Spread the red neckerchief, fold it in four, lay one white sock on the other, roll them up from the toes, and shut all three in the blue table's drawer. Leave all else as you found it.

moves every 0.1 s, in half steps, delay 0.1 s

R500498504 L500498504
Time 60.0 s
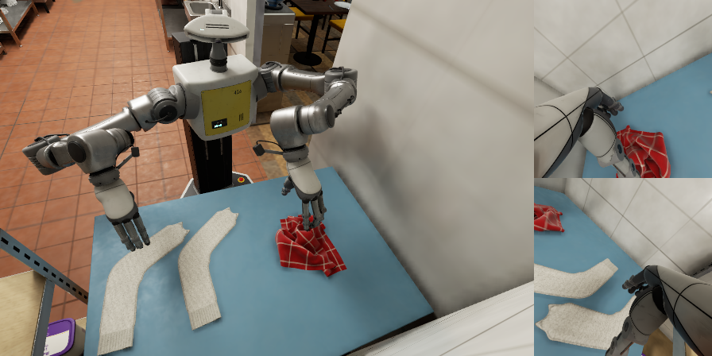C548 R425659341500600500555500416104t509490633i525612635m507613635r489613631e342653397 L533640350500600500445500584104t509510633i525388635m506387635r489387631e569597443

R500496504 L500496504
R500490502e502492498 L500490504e496496496
R500482502e502484498 L500482502e498488496
R500474504e500474500 L500474502e498478496
R500466504e500468500 L500468504e498472496
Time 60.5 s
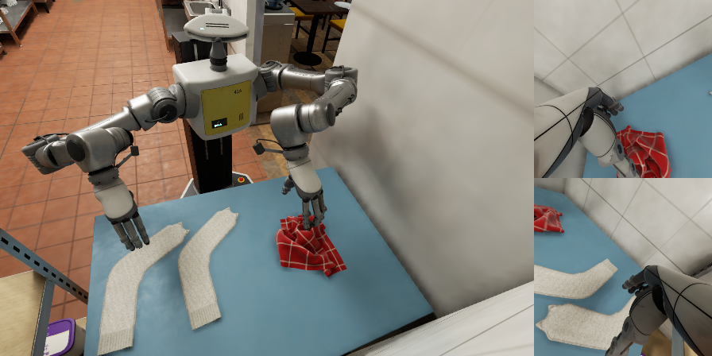C548 R425656341500600500555500416104t509490633i525612635m507613635r489613631e342650397 L533637349500600500445500584104t509510633i525388635m506387635r489387631e569594443

R500460504e502462498 L500460504e498464496
R500452504e502454498 L500452504e498458496
R500446504e502448498 L500446504e496452496
R500440502e502444496 L500442504e494450498
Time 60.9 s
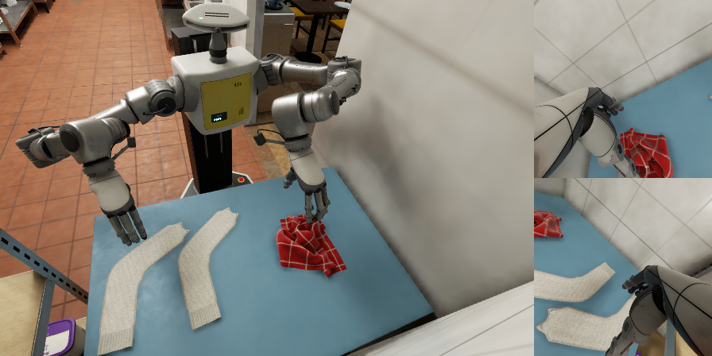C548 R425647342500600500555500416104t509490633i525612635m507613635r489613631e342641397 L533628350500600500445500584104t509510633i525388635m506387635r489387631e569585443

R500444502e502448496 L502444504e494454498
R500450504e502454496 L502450502e496460496
R500454504e502456498 L500454502e498462496
R502454502e500454500 L500454504e498458496
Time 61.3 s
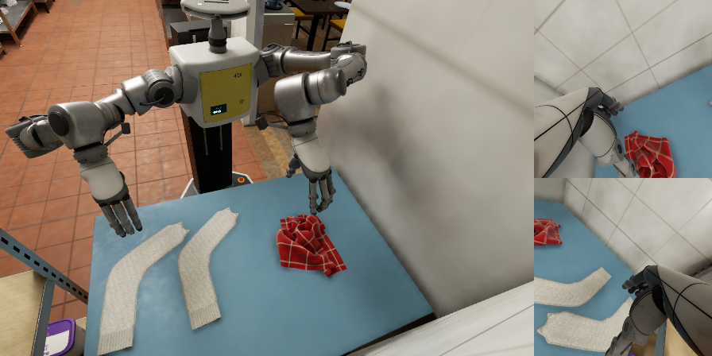C548 R425637341500600500555500416104t509490633i525612635m507613635r489613631e343631397 L533617349500600500445500584104t509510633i525388635m506387635r489387631e569575443

R500454504e500454500 L500454504e498458496
R500448504e502452498 L500450504e496456496
R500452504e502454498 L500452504e496456496
R500452502e502454498 L500452504e496456496
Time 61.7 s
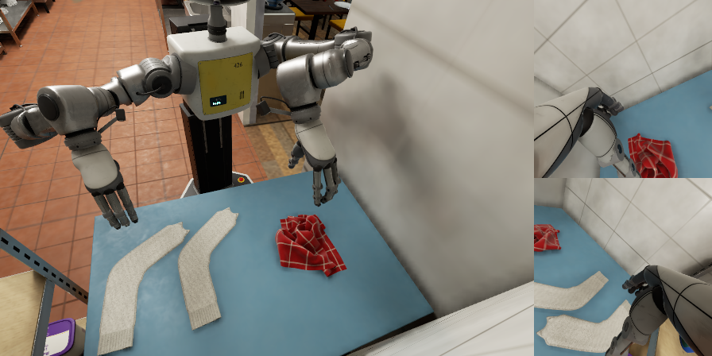C548 R425628341500600500555500416104t509490633i525612635m507613635r489613631e343621397 L533609349500600500445500584104t509510633i525388635m506387635r489387631e569566443

R500452504e500452498 L500452504e496456496
R500452504e500454498 L500452504e496458496
R500456504e502456498 L502456504e498462496
R500456504e502458498 L502456504e498462496
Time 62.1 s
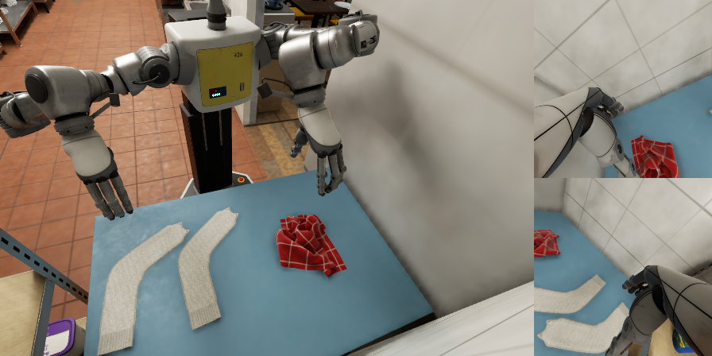C548 R425619342500600500555500416104t509490633i525612635m507613635r489613631e343612397 L533600350500600500445500584104t509510633i525388635m506387635r489387631e569557444

R500456504e502458498 L500458504e498462496
R500454504e502456498 L500454504e496460496
R500454504e502456498 L500454504e496460496
R500454504e502456498 L500456504e496460496
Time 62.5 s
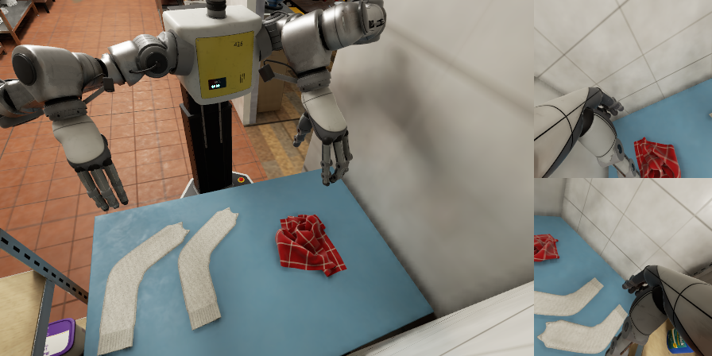C548 R425610341500600500555500416104t509490633i525612635m507613635r489613631e343604397 L533591349500600500445500584104t509510633i525388635m506387635r489387631e569548444

R500456504e502458498 L500458504e498462496
R502456502e502456498 L500456504e498460496
R502454502e500454498 L500454504e496458496
R500456504e500456500 L500456504e496462496
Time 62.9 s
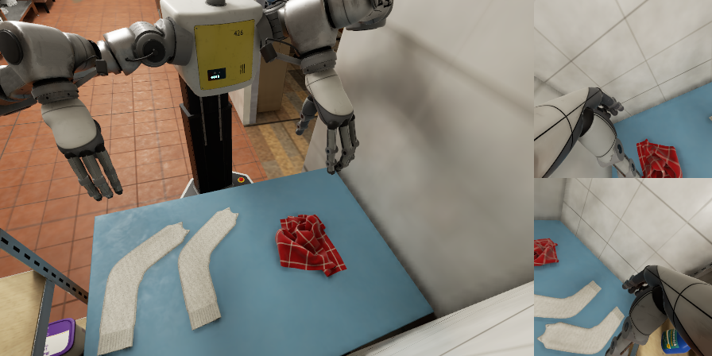C548 R425601341500600500555500416104t509490633i525612635m507613635r489613631e343595397 L533582349500600500445500584104t509510633i525388635m506387635r489387631e569539444

R500456504e500458500 L502456504e496464496
R500456504e502458498 L500456504e496462496
R500456504e502458498 L500456504e496462496
R500458504e502460500 L500460504e498464494
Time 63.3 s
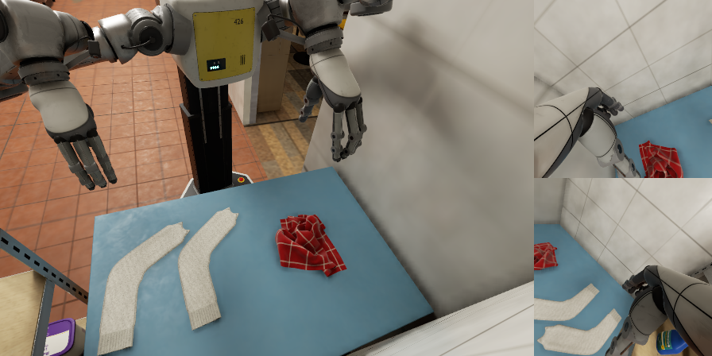C548 R425593341500600500555500416104t509490633i525612635m507613635r489613631e343586397 L533573349500600500445500584104t509510633i525388635m506387635r489387631e569530444

R500456504e502456500 L502456504e498460496
R500452504e502452498 L500452504e496456496
R500452504e502454498 L500452504e496458496
R500454504e502454498 L500454504e496460496
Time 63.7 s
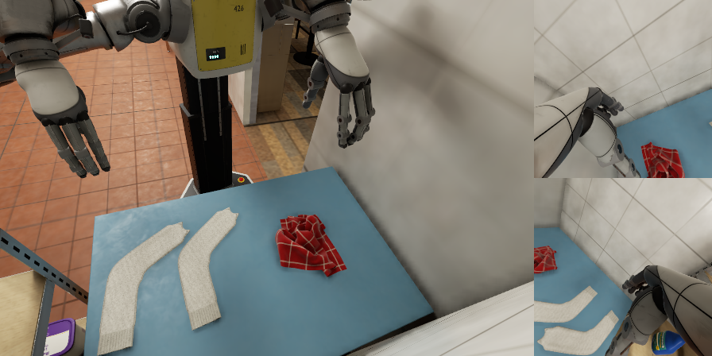C548 R425584341500600500555500416104t509490633i525612635m507613635r489613631e343577397 L533565349500600500445500584104t509510633i525388635m506387635r489387631e569521444

R500458504e500458500 L500458504e498462496
R500464504e500462502 L500466504e500464494
R500472504e500472500 L500474504e498474496
R500482504e502482498 L502482504e498484496
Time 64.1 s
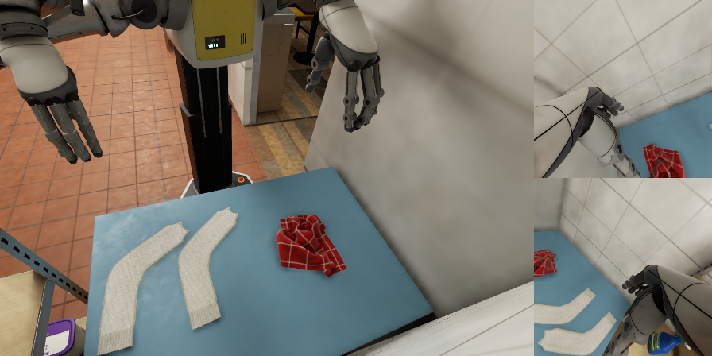C548 R425576341500600500555500416104t509490633i525612635m507613635r489613631e342569397 L533557349500600500445500584104t509510633i525388635m506387635r489387631e569513443

R500490504 L502490506
hold
L500498504
hold
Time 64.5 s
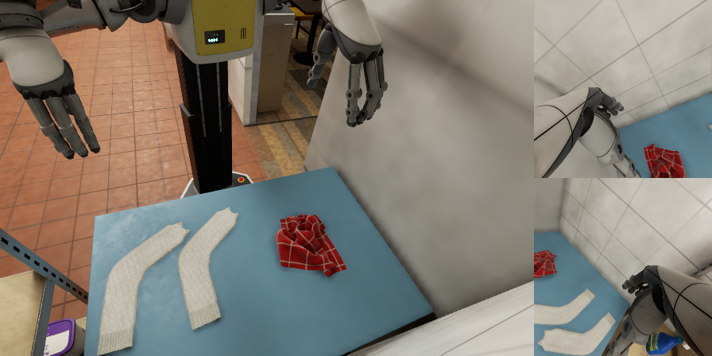C548 R425575341500600500555500416104t509490633i525612635m507613635r489613631e342569397 L533556349500600500445500584104t509510633i525388635m506387635r489387631e569512443

hold
hold
R500500504
R500510502
R498526498e504530502
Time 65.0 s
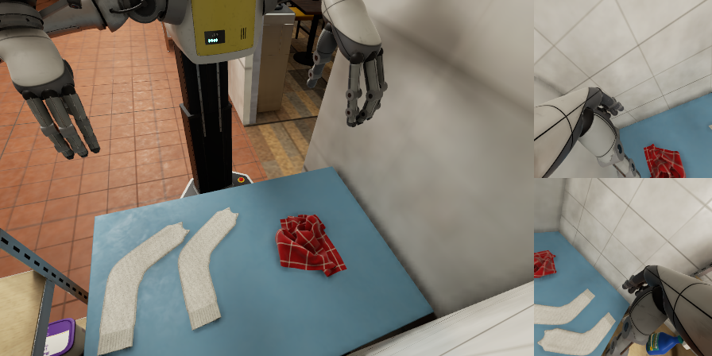C548 R425576341500600500555500416104t509490633i525612635m507613635r489613631e342569398 L533556349500600500445500584104t509510633i525388635m506387635r489387631e569512443

R498544496e512552501
R498562494500498498500e517572507
R500580496e519588515
R502596500500496500500e526602522
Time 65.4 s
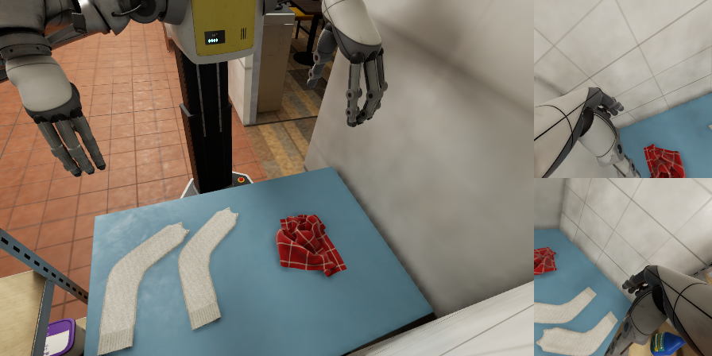C548 R425588339501600500556500417104t509490633i525612635m507613635r489613631e345584400 L533556349500600500445500584104t509510633i525388635m506387635r489387631e569512443

R506608506e534614532
R515618513500496500500e545622541
R524624524498496500500e554628552
R532626534498496502500e564628562
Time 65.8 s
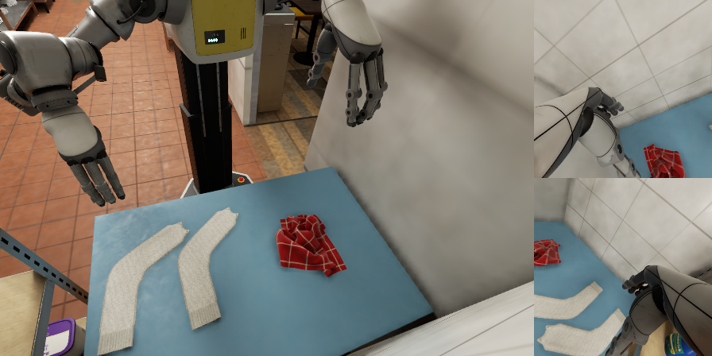C548 R427613341501600501558500418104t509490633i525612635m507613635r489613631e353608409 L533556349500600500445500584104t509510633i525388635m506387635r489387631e569512443

R539622545500496502500e575622569
R548614553500494502500e584612576
R554604560500494502500e588602582
R559590564500494502500e592590582
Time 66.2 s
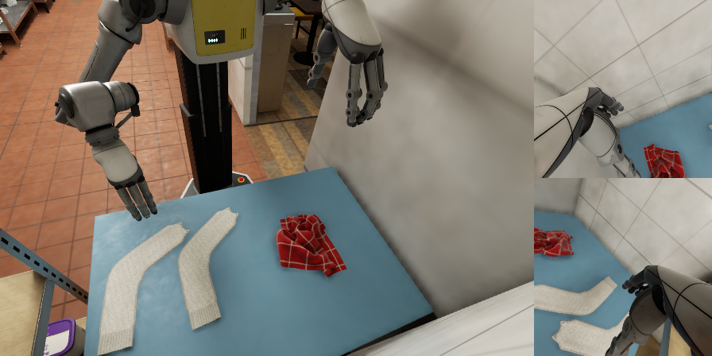C548 R436637351501600501561500421104t509490633i525612635m506613635r489613631e369632425 L533555349500600500445500584104t509510633i525388635m506387635r489387631e569512443

R561576566500496500500e592576582
R559562564498496500500e588560578
R554548560498496502500e581546571
R550534555500496502500e574534561
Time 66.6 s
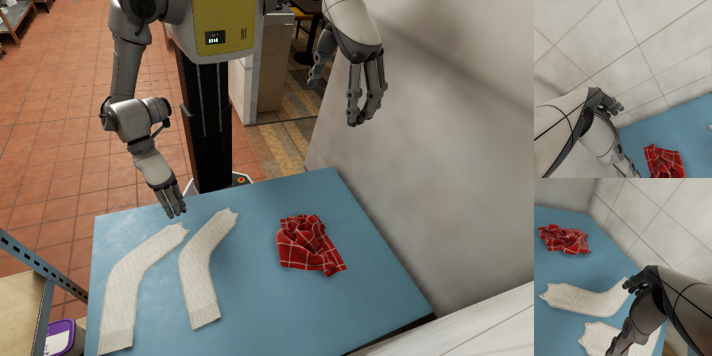C548 R449652365500600500563500423104t509490633i525612635m507613635r489613631e387645442 L533555349500600500445500584104t509510633i525388635m506387635r489387631e569512443

R543524547500496500500e566524550
R533516536e551516539 L500498504
R522508525e536510524
R513502515e521504509
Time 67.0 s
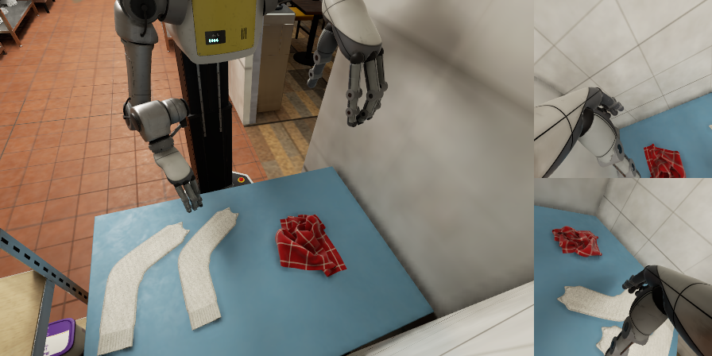C548 R455655371500600500564500423104t509490633i525612635m507613635r489613631e397649451 L533555349500600500445500584104t509510633i525388635m506387635r489387631e569512443

Re510502499
hold
hold
hold
hold
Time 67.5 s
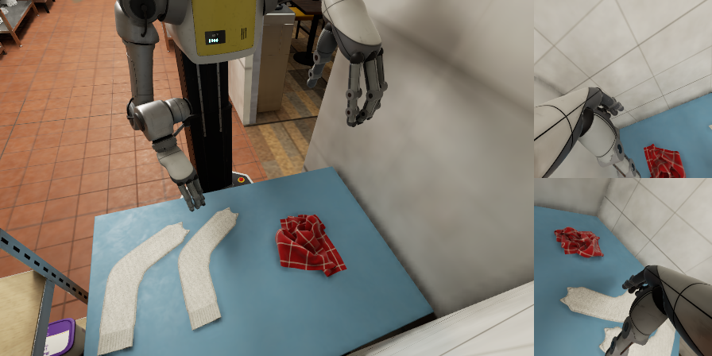C548 R456655371500600500564500423104t509490633i525612635m507613635r489613631e398649452 L533555349500600500445500584104t509510633i525388635m506387635r489387631e569512443

hold
R500496506
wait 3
B501498499
B507491497
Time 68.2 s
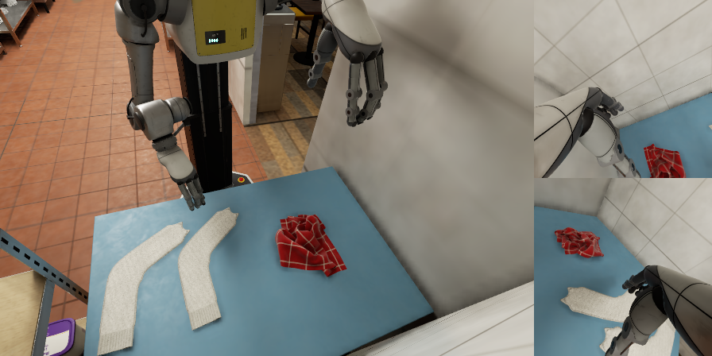C548 R456655371500600500564500423104t509490633i525612635m507613635r489613631e398649452 L533555349500600500445500584104t509510633i525388635m506387635r489387631e568512443

B515480493
B524467488
B531458485
B535453483
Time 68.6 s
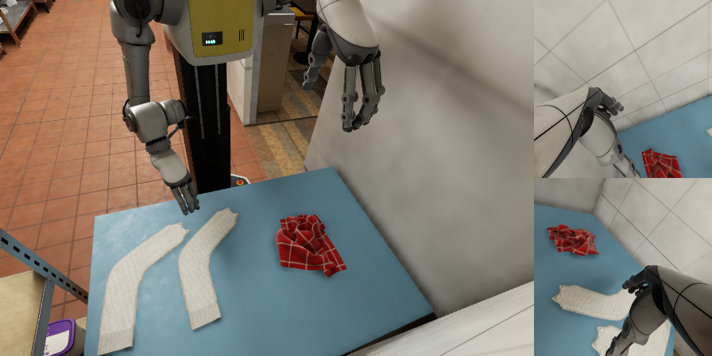C548 R447654358500600500562500422104t509490633i525612635m507613635r489613631e392649440 L524555334500600500448500585104t509510633i525388635m506387635r489387631e561513425

B534453483
B530458485
B524468489
B515480493
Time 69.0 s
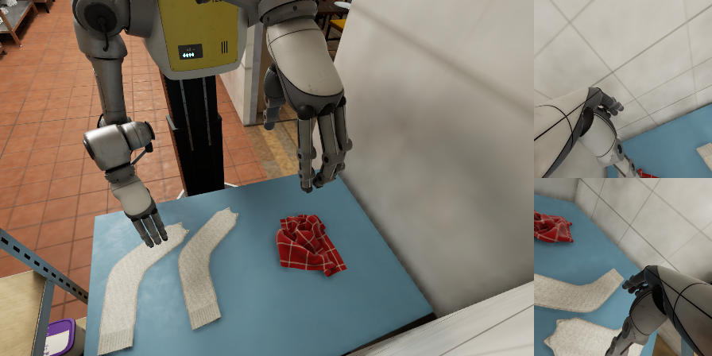C548 R433655339501600501559500419104t509490633i525612635m506613635r489613631e381649423 L509556311500600501451499587104t509510633i525388635m506387635r489387631e551512402

hold
hold
hold
hold
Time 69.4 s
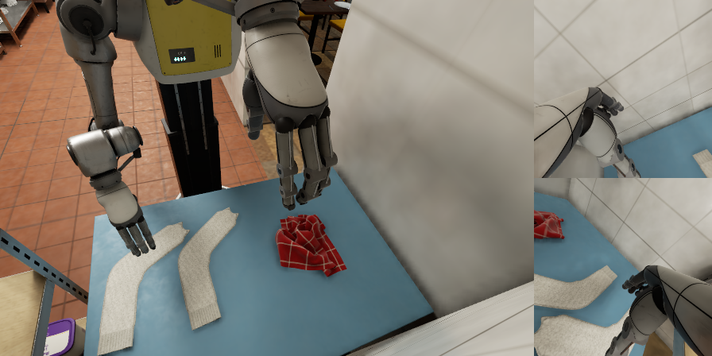C548 R431654337500600500558500419104t509490633i525612635m507613635r489613631e380649421 L507555309500600500452500588104t509510633i525388635m506387635r489387631e550512399

hold
hold
hold
hold
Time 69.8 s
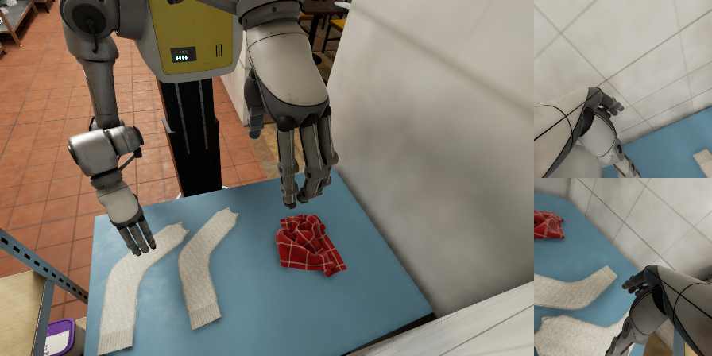C548 R431655336500600500558500419104t509490633i525612635m507613635r489613631e380649421 L506556308500600501452500588104t509510633i525388635m506387635r489387631e549512399

hold
L500498506
L492504503500500504500
L480514499501502512500
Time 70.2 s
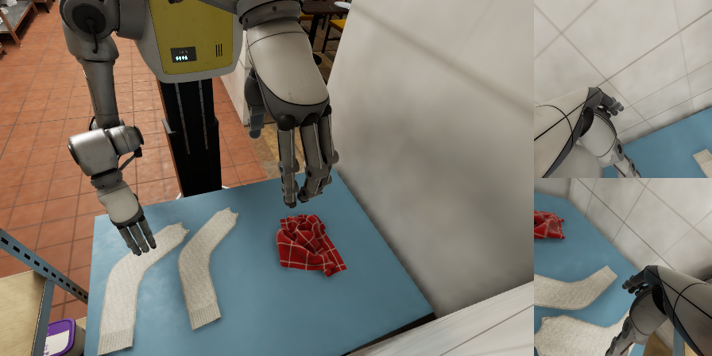C548 R431655336500600500558500419104t509490633i525612635m507613635r489613631e380649421 L506556308499600500452499588104t509510633i525388635m506387635r489387631e549513399

L466524498500502522500
L450532499498502532500
L434534501499500544500
L420536504502500554500
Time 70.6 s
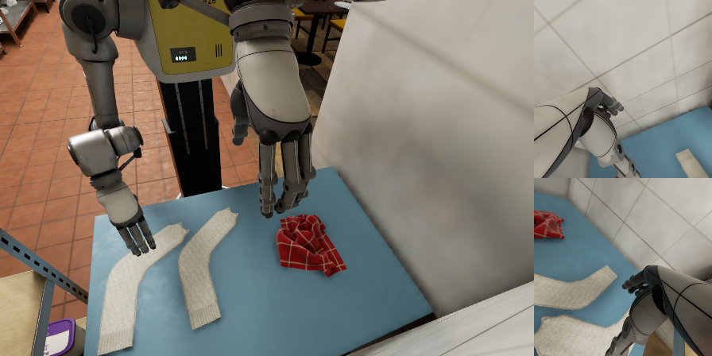C548 R431655336500600500558500419104t509490633i525612635m507613635r489613631e380649421 L495562307478598500454489588104t509510633i525388635m506387635r489387631e551520397

L408532504503498566500
L400524507505494578500
L398508509508488590500
L403486513511484601500e518620497
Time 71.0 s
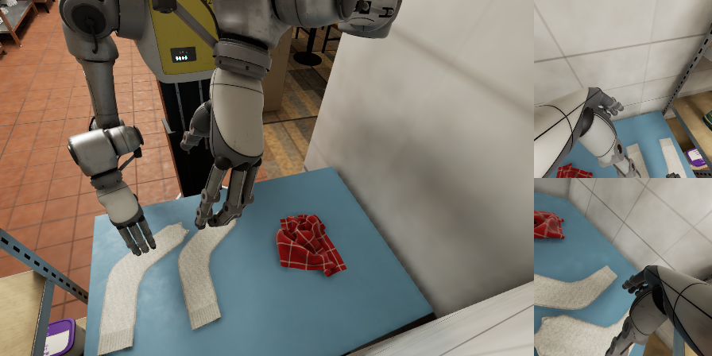C548 R431655336500600500558500419104t509490633i525612635m507613635r489613631e380649421 L473566308433574502462464585104t509510633i525388635m506387635r489387631e553539394

Re502500496 L415460514516482611500e517628507
L437434516521478623500e515638515
L469412516527474632500e512650525
L517390515534472644500e509656537
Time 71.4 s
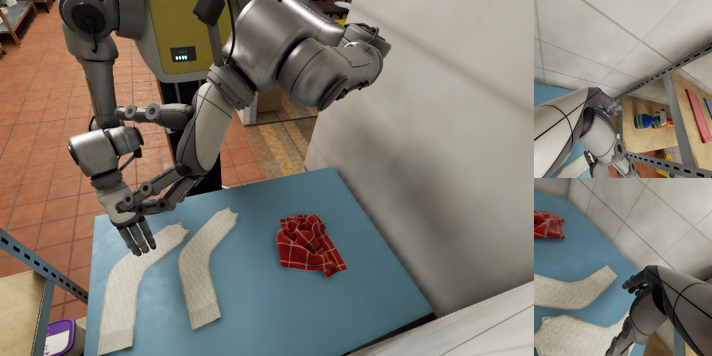C548 R431655336500600500558500419104t509490633i525612635m507613635r489613631e380649421 L458554309401512495489436576104t509510633i525388635m506387635r489387631e557564396

R500498502 L571386513541472652500e503658550
L631400509547470657500e494664563
L685430509551472663500e485664575
L731478510554474665500
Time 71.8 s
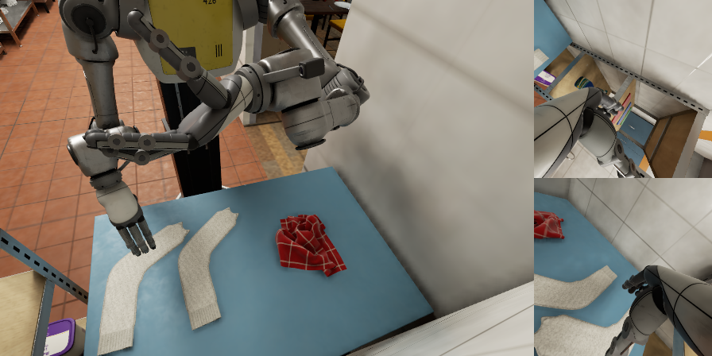C548 R431655336500600500558500419104t509490633i525612635m507613635r489613631e380649421 L483527309453421461556439556104t509510633i525388635m506387635r489387631e558594408

L760534518554476667500
L767594532554476667500
L756648552549474663500
L732690574545472657500
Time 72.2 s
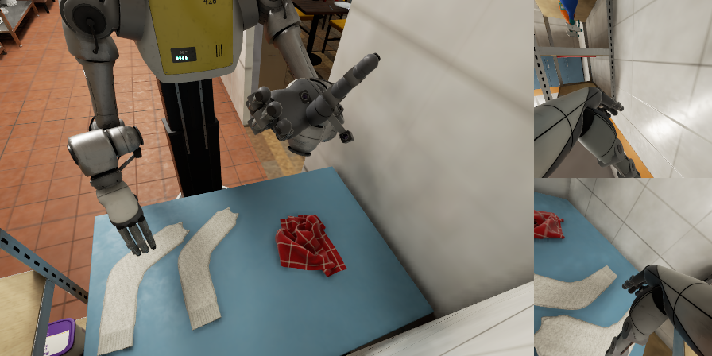C548 R431655336500600500558500419104t509490633i525612635m507613635r489613631e380649421 L540545313550447432582504557104t509510633i525388635m506387635r489387631e554621430

L693720599543470651500e430606613
L651736620538468644500e432588613
L610738637537464632500e430574611
L574730647535460622500e429560605
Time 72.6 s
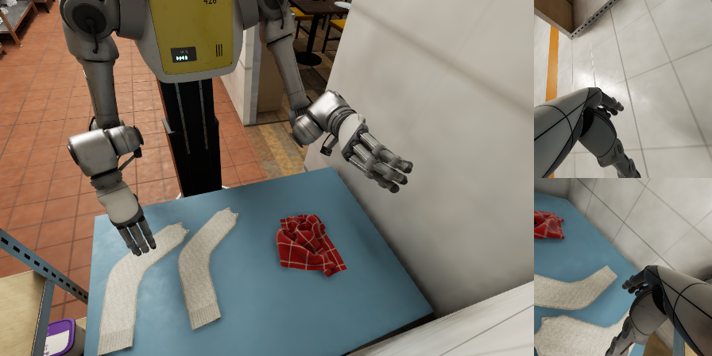C548 R431655336500600500558500419104t509490633i525612635m507613635r489613631e380649421 L572588333576524439545548575104t509510633i525388635m506387635r489387631e541639454

L541712656534458610500e433546597
L515692655533458596500e436536591
L497668653532460584500e442526582
L484640643531462574500e449518572
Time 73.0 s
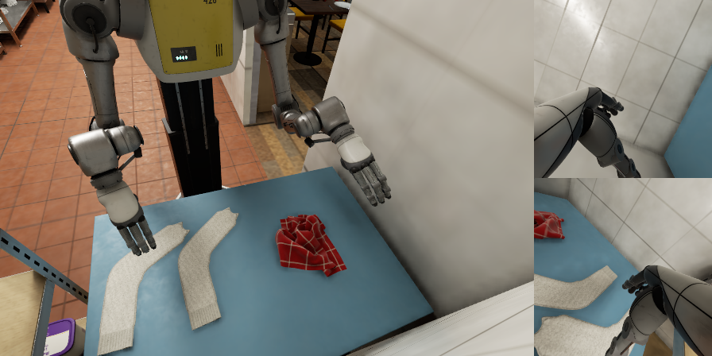C548 R431655336500600500558500419104t509490633i525612635m507613635r489613631e380649421 L578633365547583469486541590104t509510633i525388635m506387635r489387631e528647475

L475614632528466562500e456512559
L472590616526470550500e461508551
L473568596521474541500e469504540
L477548574518480531500e478502530
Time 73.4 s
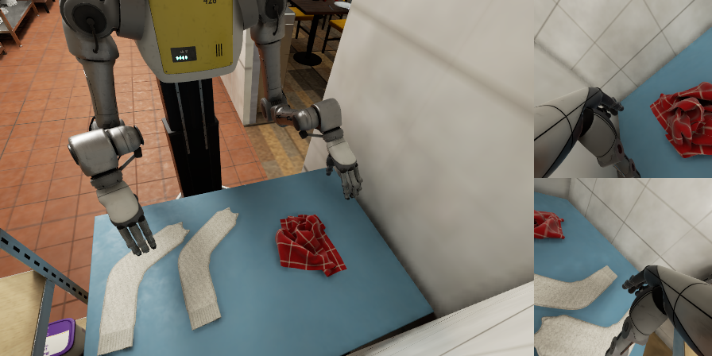C548 R431655336500600500558500419104t509490633i525612635m507613635r489613631e380649421 L571658393510599494452510587104t509510633i525388635m506387635r489387631e519649487

L484532551513486521500e487500519
L490516529507492512500
hold
hold
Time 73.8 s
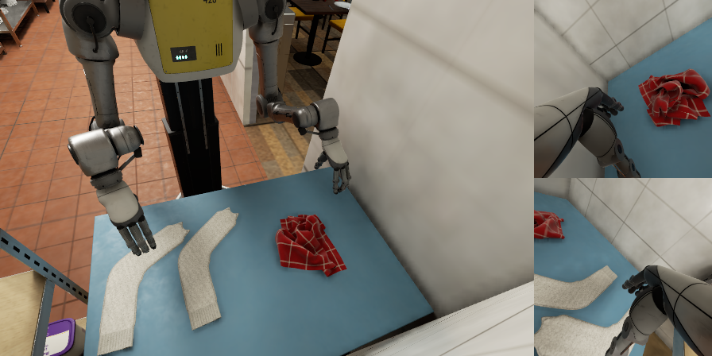C548 R431655336500600500558500419104t509490633i525612635m507613635r489613631e380649421 L568662400500600499446501584104t509510633i525388635m506387635r489387631e517649490

hold
hold
hold
L498498504
hold
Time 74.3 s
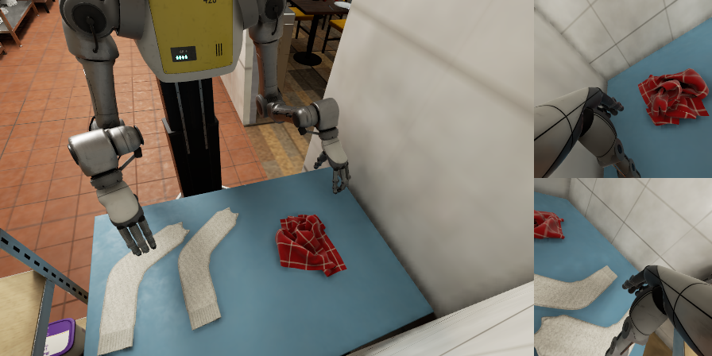C548 R431655336500600500558500419104t509490633i525612635m507613635r489613631e380649421 L568662400500600500446500584104t509510633i525388635m506387635r489387631e517649490

hold
hold
R523502514t500502501i500498501m500498500r500498500e488498495 Lt500498501i500502501m500502500r500502500e510500503
R548506529t501505501i500494501m500494500r500494500e490498497 L498500502t501494501i500506501m500506500r500506500e519498511
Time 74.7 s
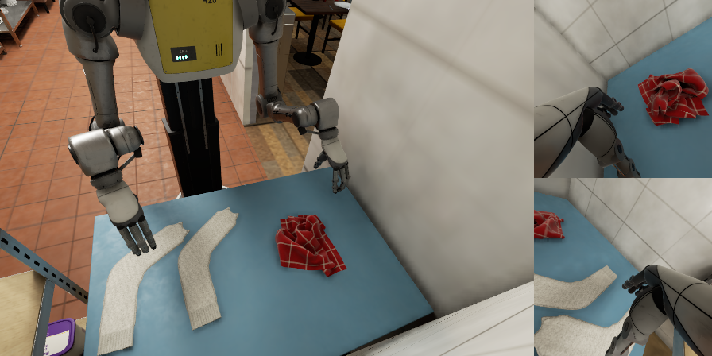C548 R433655337500600500558500419104t509490633i525612635m506612635r489613631e379649420 L568662400500600500446500584104t509510633i525388635m506388635r489387631e517649490

R569510539500502500500t501508500i500491500m500491500r500491500e494500496 L498504502t501491500i500509500m500509500r500509500e523496514
R581512546t502510500i500492499m500489500r500490500e514502501 L500504502500500500500t502490500i500508499m500511500r500510500e519494513
R588514550500502500500t502510500m500489500r500490500e516502495 L500504502t502490500m500511500r500511500e513496507
R590514550t502510500i500495499m500489500r500489500e515502485 L500504502t502490500i500505499m500511500r500511500
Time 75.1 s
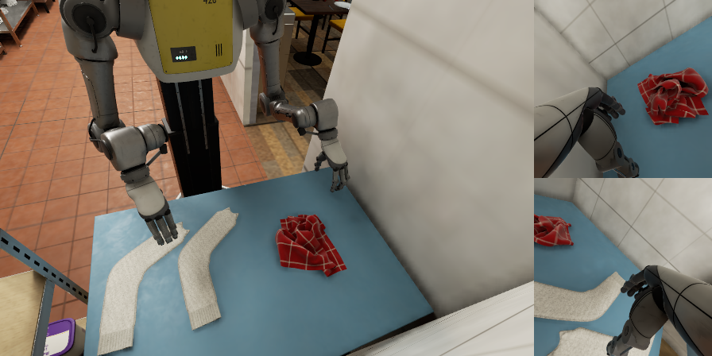C548 R451658347499600500557500418080t511503634i525600635m506598635r489599631e381649420 L568664400500600500446500584079t511496634i525400635m506402635r489401631e521648493

R590516550t502511500i500493500m500489500r500489500e516502477 L498506502t502490500i500507500m500511500r500511500
R590516552500502498500t502511500i500490500m500489500r500489500e520502471 L498504502t502489500i500510500m500511500r500511500
R590514552t502510500i500490500m500495500r500495500e526502464 L498504500t501491500i500511500m500505500r500505500
R590514552t501504500i500495500m500495500r500495500e534500464 L498504500t501496500i500505500m500505500r500505500
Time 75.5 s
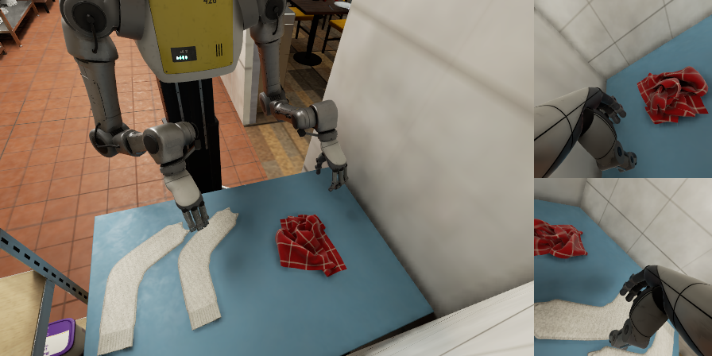C548 R467661356500600499556500417058t513515634i525590635m506587635r489588631e385649414 L568665400500600500446500584057t513485634i525410635m506413635r489412631e520649494

R590514550t500503500i500495500m500497500r500496500e541498459 L498504500t500497500i500505500m500503500r500503500
R590514550502502500500t500501500i500498500m500499500e547498455 L498504502i500502500m500502500r500503500
R588514550t501511499i500492500m500497500e548494443 L498504502t501488498i500508499m500504499
R588514550502502498500t500501500i500498500m500499500e551488432 L498504502t500499500i500502500m500501500
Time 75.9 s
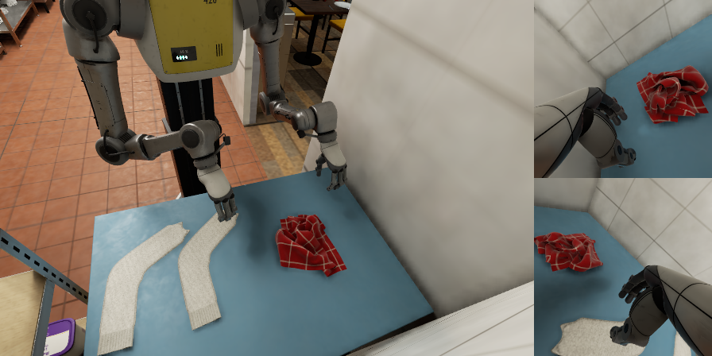C548 R489665368499600500555500416045t514522634i525583635m506584635r489584631e394649405 L568666400500600500446500584044t514477633i525417635m506417635r489415631e520649494

R581512546t500505500i500497500m500497500e554488444 L498504502t500495500i500503500m500503500
R573510541t499495501i500501500m500501500e561494478 L498504500t499506501i500498501m500499501
R559508534500500498500m500501500e554498502 L498502500m500499500
R544506527m500501500e543500509 L498500502
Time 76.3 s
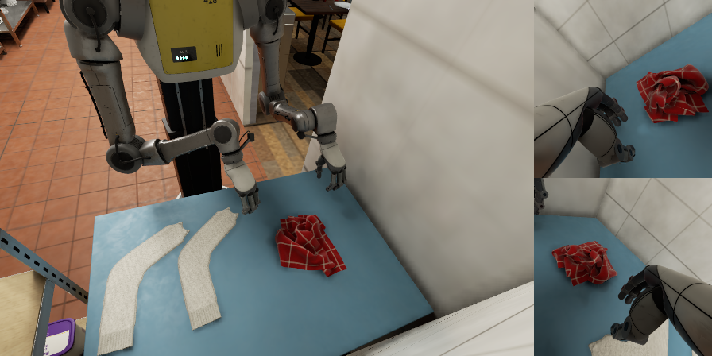C548 R502667375500600500554500416048t513519634i525583635m506584635r489584631e406647399 L568667400500600500446500584048t513481634i525416636m506417635r489415631e520649494

R523502516e522500504
hold
L496498500502500500500
hold
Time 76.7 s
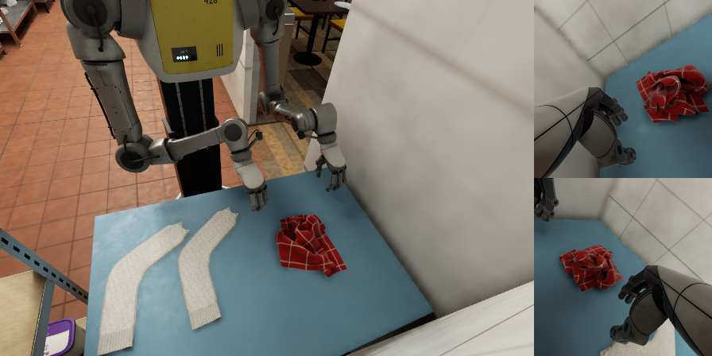C548 R505667377500600500554500416049t513518634i525583635m506584635r489584631e409647400 L568667400500600500446500584050t513482634i525416636m506416635r489415631e520649494

hold
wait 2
R496500500
R494500498 L498498500
hold
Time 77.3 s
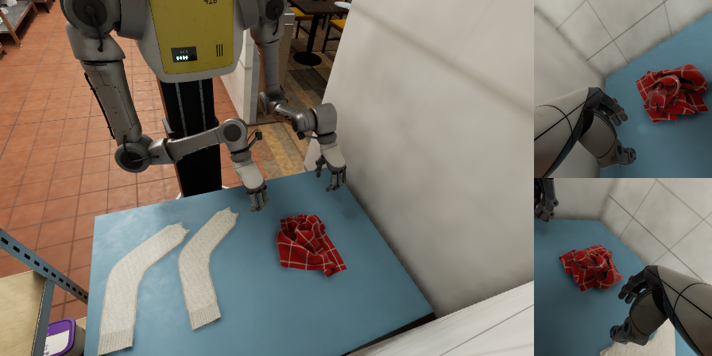C548 R505667376500600500554500416049t513518634i525583635m506584635r489584631e408647400 L568667400500600501446499584050t513482634i525416636m506416635r489415631e520649494

hold
hold
R512504501496494494500
R526508502489486489500
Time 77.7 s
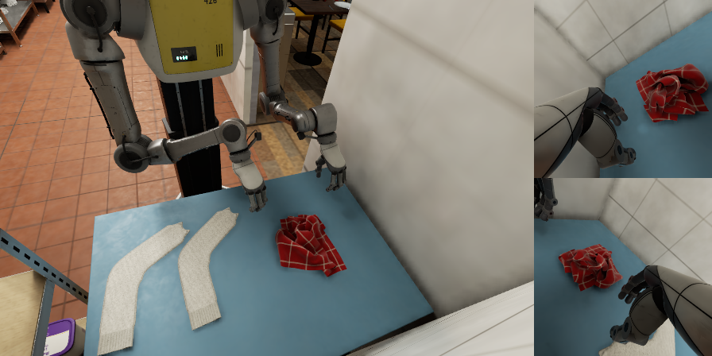C548 R505668376501600500554499416049t513518634i525583635m506584635r489584631e408647400 L568667400500600501446499584050t513482634i525416636m506416635r489415631e520649494

R540512501483480483500
R546516501481476479500
R550518501480474477500
R550518503480474475500
